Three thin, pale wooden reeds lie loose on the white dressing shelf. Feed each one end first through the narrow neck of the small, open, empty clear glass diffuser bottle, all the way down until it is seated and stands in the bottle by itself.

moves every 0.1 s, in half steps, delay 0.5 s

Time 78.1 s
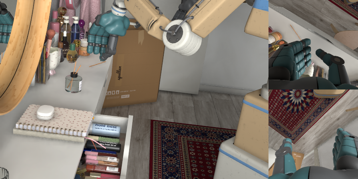C523 R584629756501600500426500433156t500404681i543593684m514593684r486593684l457593684e645564698 L481628637473595515541526412016t500523681i543481683m514481683r486481683l457481683e549587563

L492524540508476494500
L492522520506484498500
L495514503504492499500
hold
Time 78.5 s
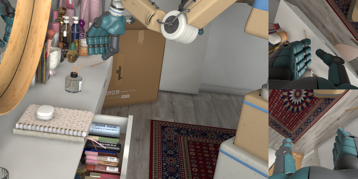C523 R584629756501600500426500433156t500404681i543593684m514593684r486593684l457593684e645565698 L480634657479597514566525430016t500523681i543481683m514481683r486481683l457481683e548583580

hold
hold
hold
hold
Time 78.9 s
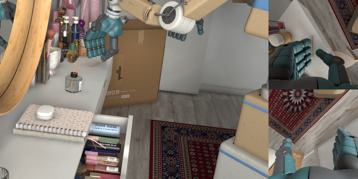C523 R584629756501600500426500433156t500404681i543593684m514593684r486593684l457593684e645565698 L479639665481597514578524442016t500523681i543481683m514481683r486481683l457481683e547578591

hold
hold
hold
hold
Lt500496500i500500501m500500501r500500501l500500501
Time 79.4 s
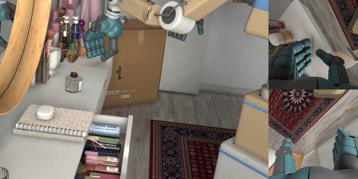C523 R585629756501600499426500433156t500404681i543593684m514593684r486593684l457593684e645565698 L478639665480597515578525443016t500523681i543481683m514481683r486481683l457481683e546578590

Lt500480501i500504503m500504503r500504503l500504503
Lt500455496i500500510m500500510r500500510l500500510
Lt500436483i500498511m500498511r500498511l500498511
Lt500441479i500503507m500503507r500503507l500503507
L503500498t500458480i500506502l500506502
Lt500468481i500508500m500508500r500508500l500508500
Lt500472482i500507500m500507500r500507500l500507500
Lt500475482i500507500m500507500r500507500l500507500
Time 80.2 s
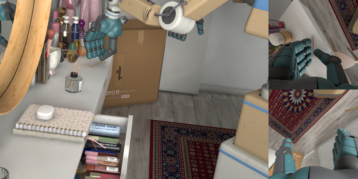C523 R585629756501600499426500433156t500404681i543593684m514593684r486593684l457593684e645565698 L478639665480597515578525442008t500515682i543482686m514482686r486482686l457482686e546578590

L503502498t500476483i500510499m500506500r500506500l500510499
L503508498t500475482i500513499m500505500r500505500l500513499
L503512498t500475481i500515498l500515498
L506512498497500500500t500474480m500504500r500504500
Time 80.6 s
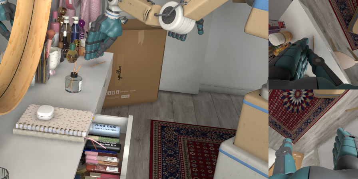C523 R585629756501600500426500433156t500404681i543593684m514593684r486593684l457593684e645565698 L478639664480597515578525442000t500483683i543472697m514472697r486472697l457472697e546578590

L505510497t500474480i500514498m500509499r500509499l500514498
L503510498t500472478
L503510498t500470476i500513498m500507499r500507499l500513498
L503510498t500470476m500509499r500509499
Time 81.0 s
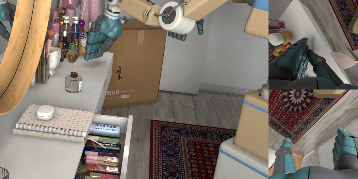C523 R585629756501600500426500433156t500404681i543593684m514593684r486593684l457593684e645565698 L478640664480597515578525443000t500484682i543471697m514471698r486471698l457471697e547578590

L503508498t500470475m500514498r500514498
L503508498t500471476m500508499r500508499
L503506498t500472476i500512498m500510499r500510499l500512498
L503504498t500471475i500508499m500504499r500504499
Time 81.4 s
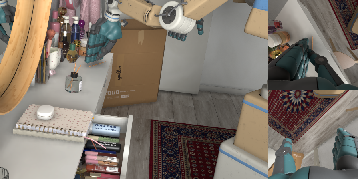C523 R584629756501600499426500433156t500404681i543593684m514593684r486593684l457593684e645565698 L478642664481597514578524442000t500485682i543473697m514473697r486473697l457473697e547577591

L503500498t500473478i500509499m500505499r500505499
Lt500474479i500510498m500510499r500510499
Li500512498
Lt500474479i500514498m500509499r500509499
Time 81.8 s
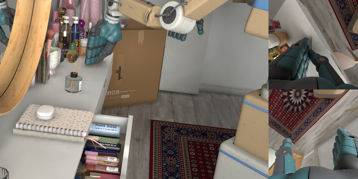C523 R584629756501600500426500433156t500404681i543593684m514593684r486593684l457593684e645565698 L478644664481597514578524442000t500486682i543474697m514474697r486474697l457474697e547578591

Li500518497m500510499r500510499
Li500520496m500511498r500511498
R505500497 Li500521495
L507502495i500522495
L510502493500502500500m500506499r500506499
L511502492500506500500
